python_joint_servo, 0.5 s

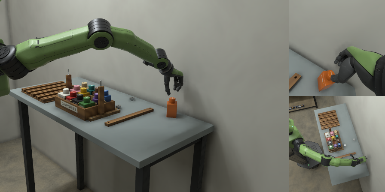R joints -49 127 61 20 138, 610 -581 130, 19 1 -98, 96 -23 18, 40, tips 15 19 124, 24 74 125, 6 74 126, -10 40 66. Torso joints 615. Base. Camera -661 -1146 557, 83 47 -32, 50 -86 4
arm.servo_j([-0.847, 2.214, 1.060, 0.347, 2.413])
arm.gripper.move(0.040)
arm.move_thumb(0.015, 0.019, 0.124)
arm.move_index(0.024, 0.074, 0.125)
arm.move_middle(0.006, 0.074, 0.126)
arm.move_ring(-0.010, 0.040, 0.066)
torso.move(0.615)
base.move(0.000, 0.000, 0.000)

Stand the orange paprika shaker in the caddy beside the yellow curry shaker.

arm.servo_j([-0.933, 2.239, 1.094, 0.226, 2.447])
arm.move_middle(0.006, 0.074, 0.125)
